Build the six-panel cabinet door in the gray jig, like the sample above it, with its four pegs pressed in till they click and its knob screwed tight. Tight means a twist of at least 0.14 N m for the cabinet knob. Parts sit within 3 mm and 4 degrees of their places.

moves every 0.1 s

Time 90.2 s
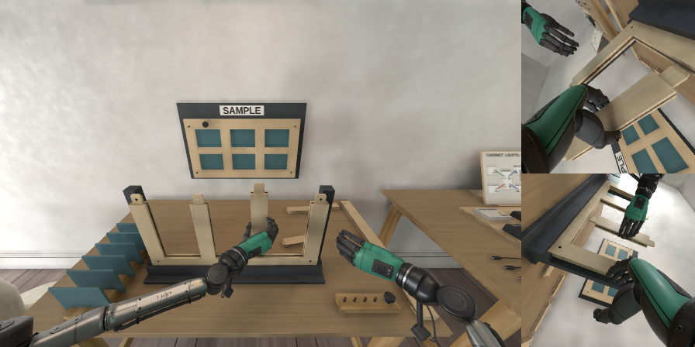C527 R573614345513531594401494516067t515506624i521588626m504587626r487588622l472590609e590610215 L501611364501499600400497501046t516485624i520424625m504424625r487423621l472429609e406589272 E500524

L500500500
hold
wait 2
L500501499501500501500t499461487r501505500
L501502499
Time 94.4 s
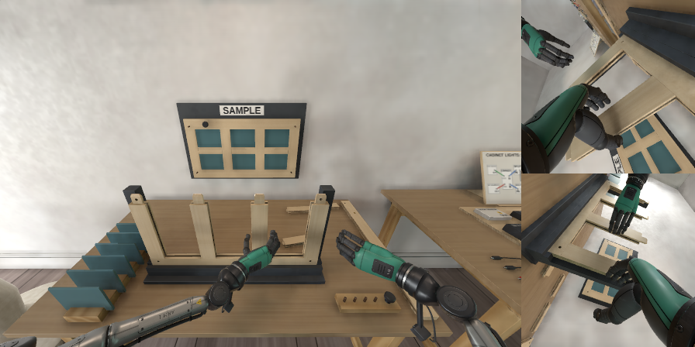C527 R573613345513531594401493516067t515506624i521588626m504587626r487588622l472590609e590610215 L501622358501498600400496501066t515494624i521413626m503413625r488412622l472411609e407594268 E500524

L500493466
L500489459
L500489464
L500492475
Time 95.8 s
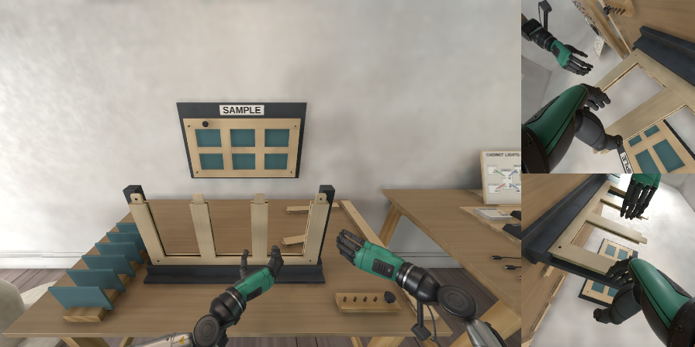C527 R573613345513531594401493516067t515506624i521588626m504587626r487588622l472590609e590610215 L501617339501498600400496501066t515494624i521413626m503413625r488412622l472411609e400593261 E500524

Ll501503501
Li500499500
Lt500505501i501494501m501496501r500508499l501504501
Lt500511501i501491501m502490501r500532487l502518500
Lt500515499i502486499m502485500r501542468l506543485
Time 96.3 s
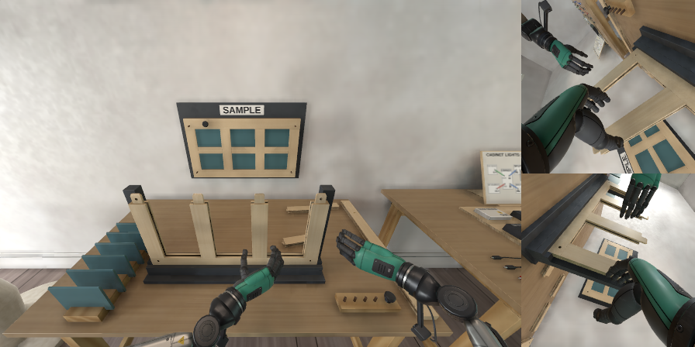C527 R573613345513531594401493516067t515506624i521588626m504587626r487588622l472590609e590610215 L501617339501498600400496501078t515500625i522406627m504408626r488426619l474419610e400593261 E500524

Lt500512498i502489498m502486499r502535454l506545462
Lt500507498i501492498m501491499r501516460l503525453
Lr501504478l500505468
Ll499498487
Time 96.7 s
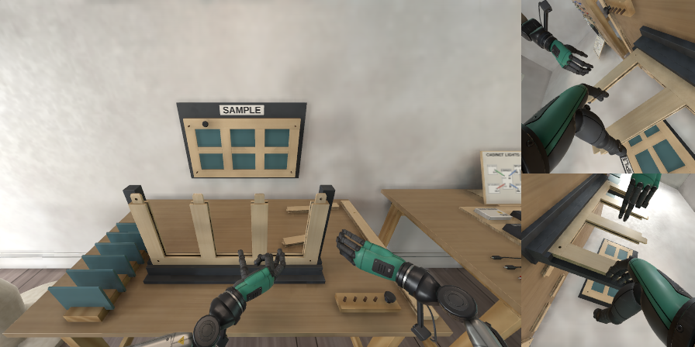C527 R573613345513531594401494516067t515506624i521588626m504587626r487588622l472590609e590610215 L501616339501498600400496501096t515511623i523395625m506394625r489460571l479463567e400593261 E500524

Lt500498501i500501500m500501500r501500497l501499496
L493499498499499499500t500490501i500506501m500506500
L482498496497496497500t500484501i500511501m500512500l501500499
L468498493495492495500t500487501i500514501m500512500e482489487
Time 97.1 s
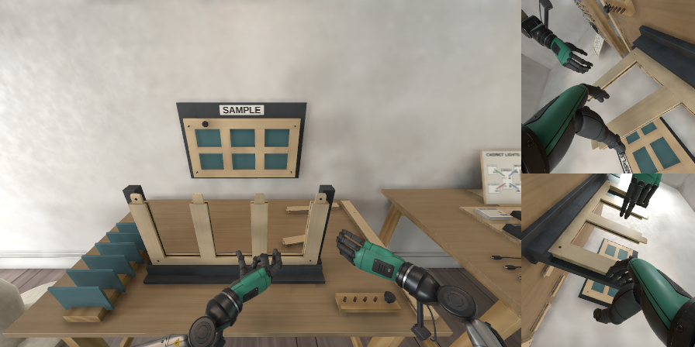C527 R573613345513531594401493516067t515506624i521588626m504587626r487588622l472590609e590610215 L497616339498500600400498498088t515504624i523401625m506400625r490460566l479461560e398592259 E500524

L457497490493489493500i500512500m500512500e476484482
L451497488492488492500i500511500m500512500e474481478
L450498488492488492500t500499498i500511500m500512500e474478477
L449498489492488492500t500494499i500511500m500512500
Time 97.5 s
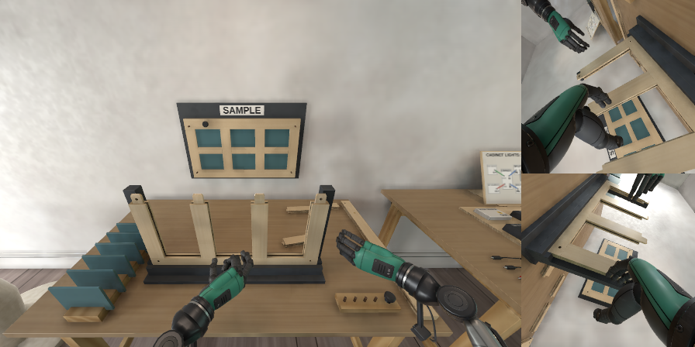C527 R573613345513531594401493516067t515506624i521588626m504587626r487588622l472590609e590610215 L476616334482513598402508481064t515495625i523417626m506416625r490460566l479461560e387584250 E500524

L449497490492488492500t500491500i500512500m500512500
L449498490492489491500t500490500i500512500m500512500
L448498491492490491500t500489500i500506500m500505500
L447498491491491491500t500490500i500505500m500505500
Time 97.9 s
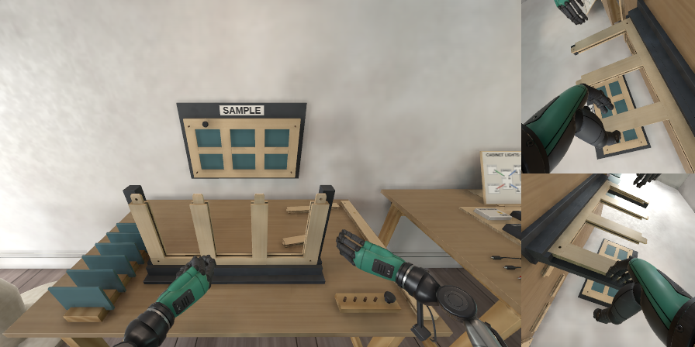C527 R573613345513531594401493516067t515506624i521588626m504587626r487588622l472590609e590610215 L453616329470528591408517464039t515484625i523431626m506430625r490460566l479461560e377569240 E500524

L447498491491492490500i500501500m500501500
L447497492492493490500t501492498i500507498m500507498r500499499l500500499
L447498492492494489500t500498500i500501500m500501500r500499500l500499500
L448499494491495488500t500495499i500502499m500502499l500499500
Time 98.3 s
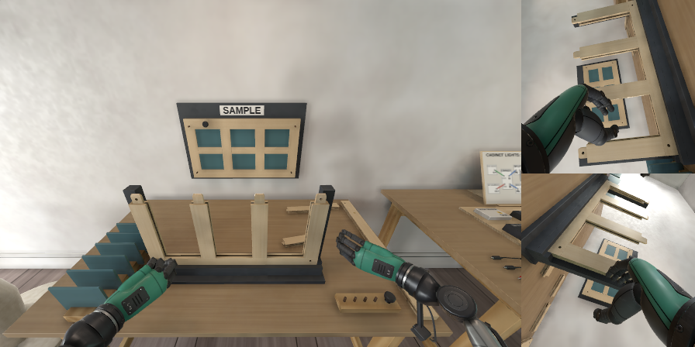C527 R573613345513531594401493516067t515506624i521588626m504587626r487588622l472590609e590610215 L430616325467545583416526453025t515475624i523435625m506434624r491460565l479461559e372547231 E500524

L448499495491495488500t501485496i499505498m500505498r499500498l500500498
L448500497490494487500t500499500i500498500m500499500r499500500l500501500
L447502499489492486500t500497499i500500501m500501500e504476484
L447504502487490485500t499507503i501495502m500496502r500500502
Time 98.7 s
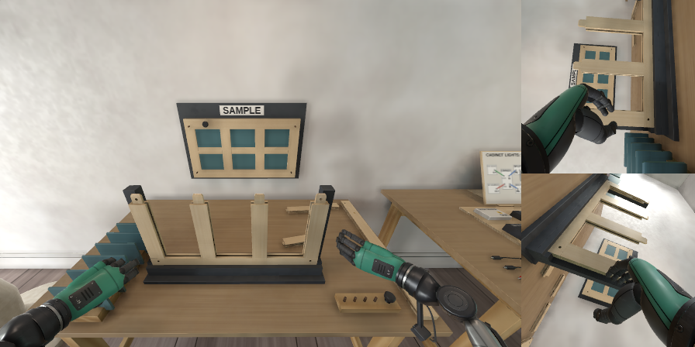C527 R573613345513531594401493516067t515506624i521588626m504587626r487588622l472590609e590610215 L407617323471563572426533441019t515469623i523435625m506435624r490460565l479461559e373532224 E500524

L447505504485487483500t500504501
L449507506483484483500
L452508509482482483500t500502500
L455509511481481484500
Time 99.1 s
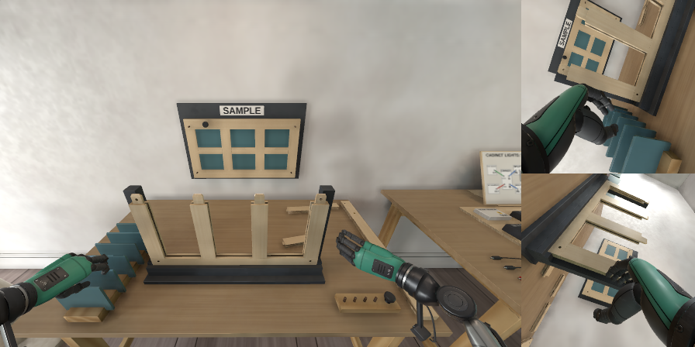C527 R573613345513531594401493516067t515506624i521588626m504587626r487588622l472590609e590610216 L388621325475582551446532422025t515473624i524433626m506433625r490460566l479461559e374530222 E500524

L458510511481482484500
L462510511482482485500
L463510511483482486500e501498531
L465514512483483486500e500510528
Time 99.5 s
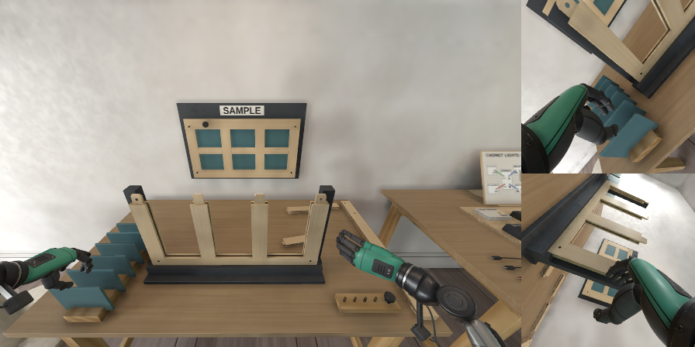C527 R573613345513531594401494516067t515506624i521588626m504587626r487588622l472590609e590610216 L368626329489598516480514403026t515474624i524433626m506433625r490460566l479461559e374531232 E500524

L472519511487487489500e497529517
Re500499501 L478522507491490492500e496546504
L486519502495494497500
L494513499
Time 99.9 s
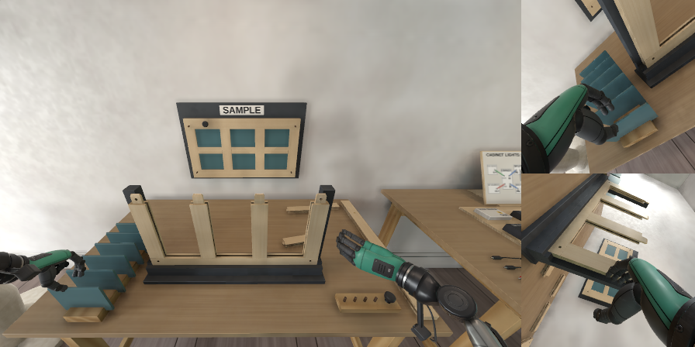C527 R573613345513531594401494516067t515506624i521588626m504587626r487588622l472590609e590610215 L359636331501600499496499400026t515474624i524433626m506433625r490460566l479461559e372548235 E500524

L500504501
hold
L502500501500500500500
hold
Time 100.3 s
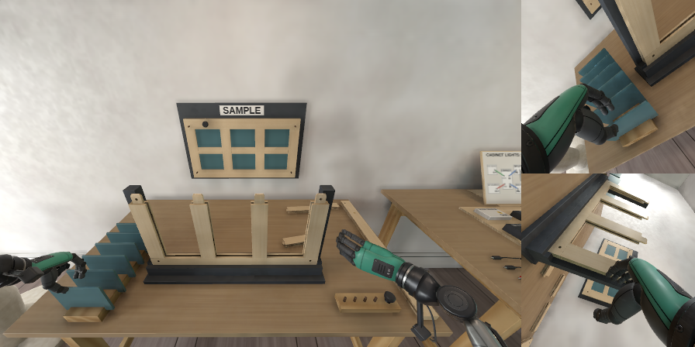C527 R573613345513531594401493516067t515506624i521588626m504587626r487588622l472590609e590610215 L358637331500600500497500400026t515474624i524433626m506433625r490460566l479461559e372551234 E500524

hold
L500508500
L500516499t500497500i500504500m500503500
L500520498t500495500i500506500m500505500
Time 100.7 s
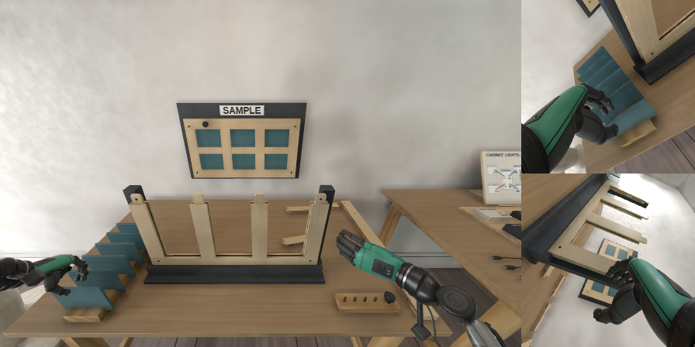C527 R573613345513531594401493516067t515506624i521588626m504587626r487588622l472590609e590610215 L359640331500600500497500400025t515473624i524433626m506433625r490460566l479461559e373556233 E500524

L499518498i500506500m500505500
L500511499t500496500i500506500m500505500
Lt500496500i500506500m500505500
Lt500496500i500506500m500505500
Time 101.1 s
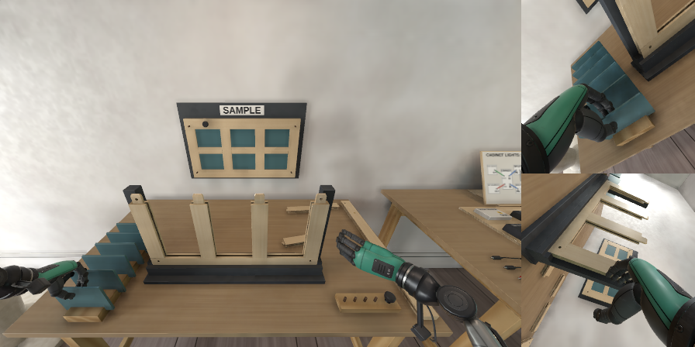C527 R573613345513531594401494516067t515506624i521588626m504587626r487588622l472590609e590610215 L359645330500600500497500400012t515468624i524441626m506440626r490460566l479461559e374561233 E500524

Lt500496500i500507500m500505500
Lt500496500i500507499m500505499
Lt500496500m500505500
Lt500498500i499503499m500501500
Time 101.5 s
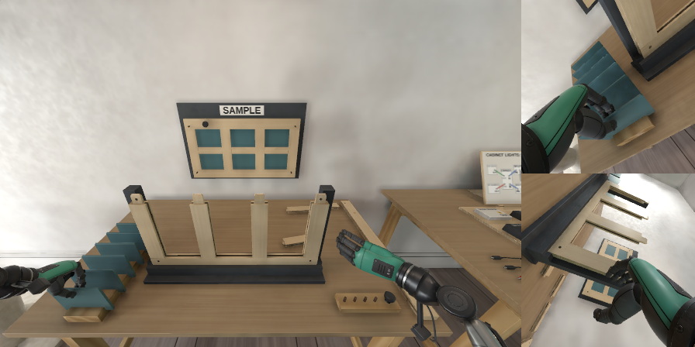C527 R573613345513531594401494516067t515506624i521588626m504587626r487588622l472590609e590610215 L359645330500600500497500400004t515465625i525447626m506446625r490460566l479461559e374561233 E500524

Lt500494498i498505499m500501499r500500499l500499499
Lt501490497i498506498m500502498r500500497l501500497
Ll501499497
L500499499t501490497i498508497m500504499r500500497
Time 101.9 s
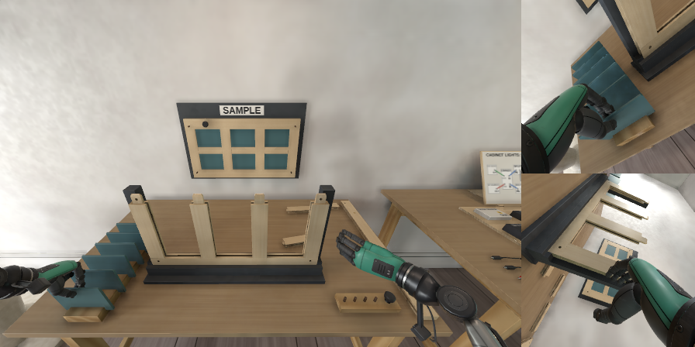C527 R573613345513531594401494516067t515506624i521588626m504587626r487588622l472590609e590610215 L359645330500600500497500400003t515464625i524447626m506447625r490460564l479461557e374561233 E500524

L500494499r500500497l501499498
L500486500l500500498
L501479500r500500497l500500498
L502474500
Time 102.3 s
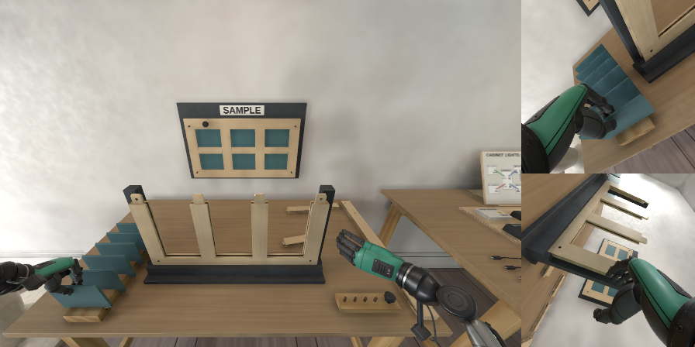C527 R573613345513531594401494516067t515506624i521588626m504587626r487588622l472590609e590610215 L359640330500600500497500400002t515465625i524447626m506447625r490460561l479460555e373554233 E500524

L502472501i499507498r500499497l500499498
L500472501
L499472500
L499472499i498506498r500499498l500499498
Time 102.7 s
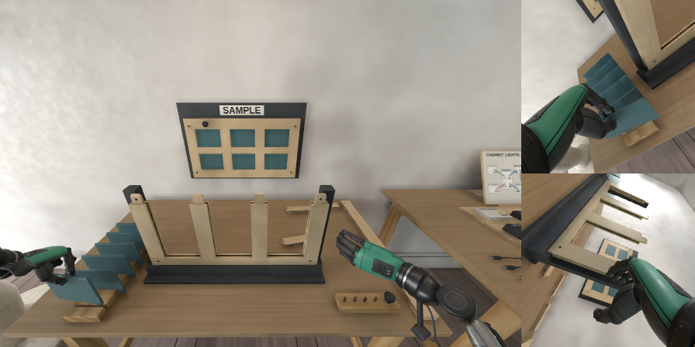C527 R573613345513531594401494516067t515506624i521588626m504587626r487588622l472590609e590610215 L359630330500600500497500400002t515465625i525449626m506447626r490459558l478459553e373536237 E500524

L500472499
L500474499
L500479499i498505498r500499499
L499484501500500500500
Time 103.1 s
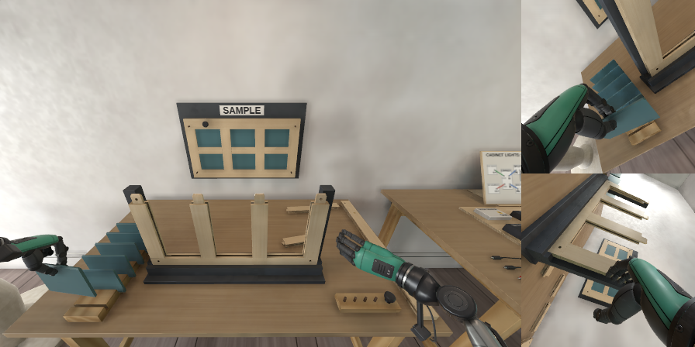C527 R573613345513531594401494516067t515506624i521588626m504587626r487588622l472590609e590610215 L358618330500600500497500400002t515465625i524449626m506447626r490458556l478458551e375528236 E500524

L495487504503500501500
L490485509507499501500t503489497i499503499m499504498
L483479516513499502500
L479472522518498504500
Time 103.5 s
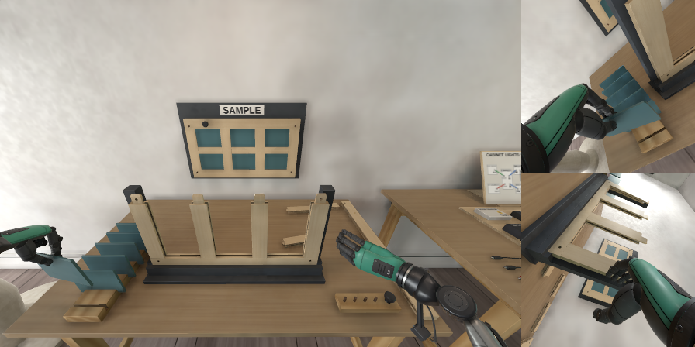C527 R573613345513531594401493516067t515506624i521588626m504587626r487588622l472590609e590610215 L354611335498599511497511401002t514466625i524450626m506447626r490457556l478458551e374529233 E500524

L481467527522497504500
L486466531524497503500
L494467535525496501500
L503468537523496499500
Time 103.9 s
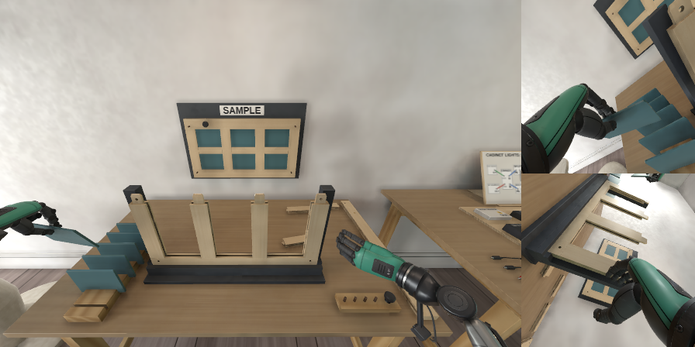C527 R573613345513531594401493516067t515506624i521588626m504587626r487588622l472590609e590610216 L348596350493590544501544410002t514465625i524450626m506447625r490457556l478458551e372538230 E500524

L512469538520496498500
L518471536518496497500
L517479526512497498500
L511487515507499499500
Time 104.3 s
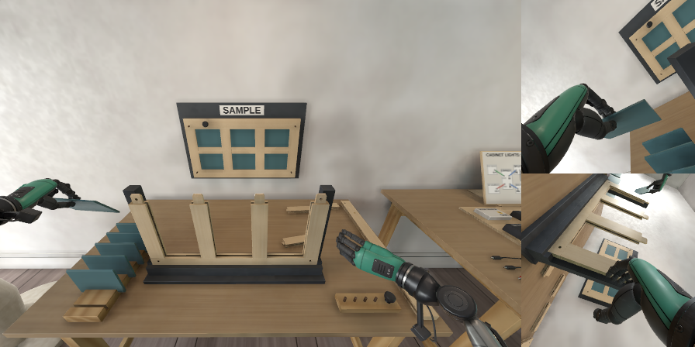C527 R573613345513531594401494516067t515506624i521588626m504587626r487588622l472590609e590610215 L354584364493576564507565424002t514465625i524450626m506447625r490457556l478458551e372546234 E500524

L507491509504499499500
L507491508503499499500
L508492509503499498500t504488496i500502499m500505497
L509492510502499498500
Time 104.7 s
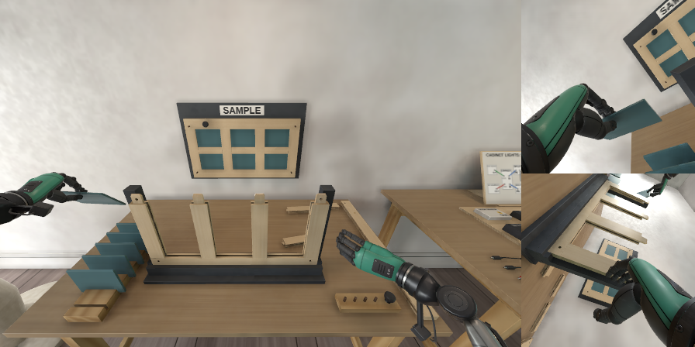C527 R573613345513531594401494516067t515506624i521588626m504587626r487588622l472590609e590610216 L357580369494572569510569428002t514465625i524450626m506447625r490457556l478458551e373548236 E500524

Re496501501 L508492510502499499500e501507506
L512487513504499499500e501512508
L524487520504499496500e502516513
L531470527506498495500e504510519
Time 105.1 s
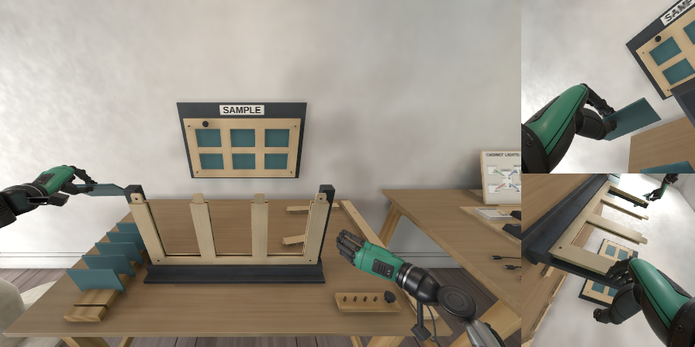C527 R573613345513531594401494516067t515506624i521588626m504587626r487588622l472590609e589610216 L363575375495569572513572432002t515465625i524449626m506447625r490457556l478458551e373551240 E500524

L537475527504498495500e506511522
L539475524502499495500e507509524
L541476521499500495500
L543478517497501496500
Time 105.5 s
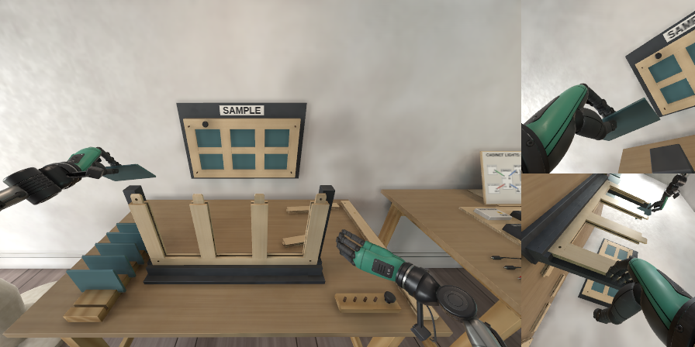C527 R573613345513531594401494516067t515506624i521588626m504587626r487588622l472590609e589610216 L380565386499568574520572434002t515465625i524450626m506447625r490457556l478458551e376556250 E500524

L545479514494501497500
L547481511491502497500
L549481506489503498500
L550483499485504500500
